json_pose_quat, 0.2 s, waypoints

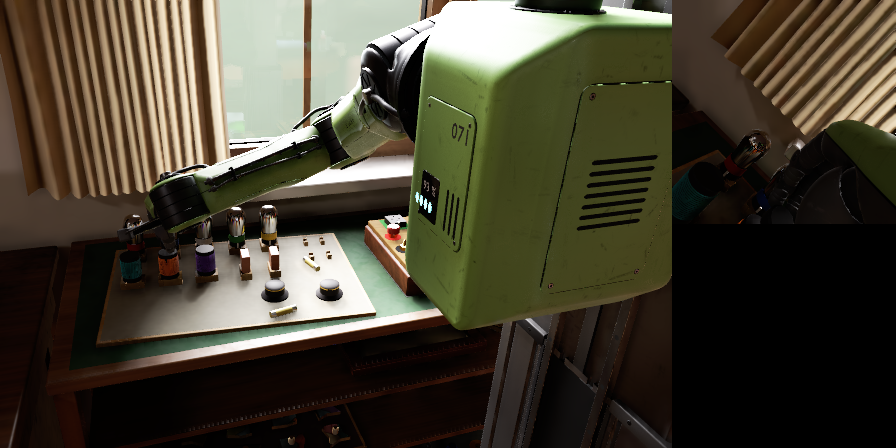R 333 -574 103, -7 -40 -91, 17 -91 39, 19, tips 15 30 124, 24 64 125, 6 64 125, -10 43 56. Base. Camera 350 377 569, -30 -85 -43, -95 32 3
{"arm": {"position": [0.333, -0.574, 0.103], "rotation": [0.203, 0.975, 0.076, -0.052], "gripper": 0.019, "thumb": [0.015, 0.030, 0.124], "index": [0.024, 0.064, 0.125], "middle": [0.006, 0.064, 0.125], "ring": [-0.010, 0.043, 0.056]}, "base": [0.000, 0.000, 0.000]}

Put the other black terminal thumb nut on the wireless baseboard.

{"arm": {"position": [0.332, -0.574, 0.105], "gripper": 0.004, "thumb": [0.016, 0.043, 0.120], "index": [0.022, 0.057, 0.123], "middle": [0.006, 0.058, 0.123], "ring": [-0.010, 0.043, 0.055]}}
